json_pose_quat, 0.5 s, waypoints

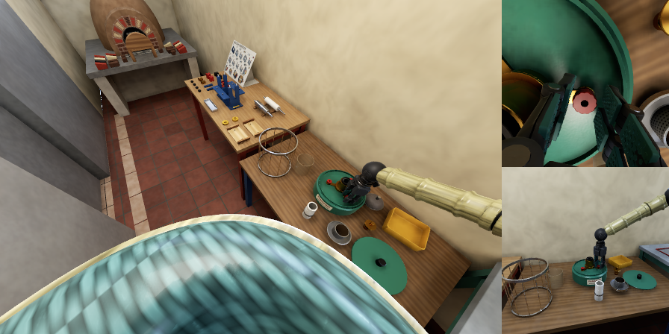R 760 -69 819, 0 0 -100, -89 -45 0, 35. Base. Camera 106 48 1623, 46 40 -79, 66 -75 0
{"arm": {"position": [0.760, -0.069, 0.819], "rotation": [0.000, -0.853, 0.523, 0.002], "gripper": 0.035}, "base": [0.000, 0.000, 0.000]}

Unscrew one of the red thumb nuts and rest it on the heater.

{"arm": {"position": [0.760, -0.069, 0.815], "rotation": [0.000, -0.853, 0.522, 0.002], "gripper": 0.011}, "base": [0.000, 0.000, -0.001]}
